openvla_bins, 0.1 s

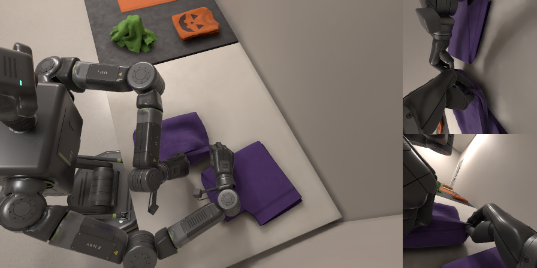R 40 65 887, -24 -26 94, 12 -96 -24, 0, tips 18 50 120, 20 59 127, 4 53 124, -13 50 122, -28 52 110. L -95 116 864, -20 -12 97, -98 5 -19, 0, tips 15 -46 122, 26 -58 126, 4 -60 126, -13 -54 122, -27 -53 109. Base. Camera 1682, 2 -42 -91

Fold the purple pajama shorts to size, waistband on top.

127 126 130 128 128 128 0 128 128 128 128 128 128 128 128 128 128 128 128 128 128 128 127 126 129 128 128 128 0 128 128 128 128 128 128 128 128 128 128 128 128 128 128 128 128 128 128
